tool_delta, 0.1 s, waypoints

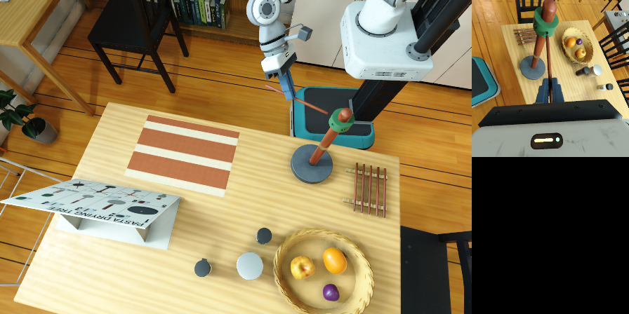R 140 615 440, 38 75 -54, -47 -35 -81, 7. Base. Camera 1719, -2 93 38, 100 2 0

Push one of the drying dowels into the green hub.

R505498507500499501493 B501500500
